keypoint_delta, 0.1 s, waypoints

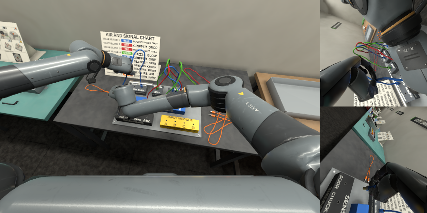R -208 563 408, 13 93 34, -85 -7 52, 5, tips 16 37 122, 24 56 124, 6 60 125, -13 53 121. L -163 440 487, 0 83 55, -100 1 -1, 0, tips 18 -37 108, 24 -51 110, 6 -45 64, -14 -42 56. Base. Head 0 57. Camera 715, 0 84 54, 100 0 0

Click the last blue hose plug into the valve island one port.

R499501499499498504508499499t506532483i498480490m500487494r499500500 L500500501t501493497i500508495m500500500r500501501 B500500500
